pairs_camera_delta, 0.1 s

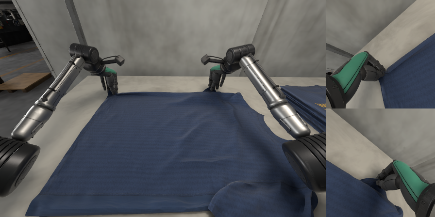R 236 -103 624, 1 74 67, 2 -67 74, 0, tips 15 40 125, 22 50 126, 4 48 126, -12 47 122, -27 49 109. L -230 -81 605, 0 80 60, -3 60 -80, 0, tips 13 -42 125, 22 -51 126, 1 -50 126, -12 -47 122, -27 -49 110. Base. Head 0 18. Camera 332, 0 -79 -61

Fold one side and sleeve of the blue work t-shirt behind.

R: position x=+0 y=-4 z=+5 rotation rx=+1.5 ry=+0.4 rz=+0.0 thumb thumb_x=+5 thumb_y=+39 thumb_z=-21 index index_x=-4 index_y=-22 index_z=-12 middle middle_x=+1 middle_y=-10 middle_z=-7 ring ring_x=+0 ring_y=+1 ring_z=+0 little little_x=-1 little_y=+1 little_z=+0 | L: position x=+0 y=+0 z=+0 thumb thumb_x=+7 thumb_y=-38 thumb_z=-21 index index_x=-4 index_y=+24 index_z=-12 middle middle_x=+4 middle_y=+12 middle_z=-7 little little_x=+0 little_y=+0 little_z=+0 | base forward=+0 left=+0 turn_left=+0.0
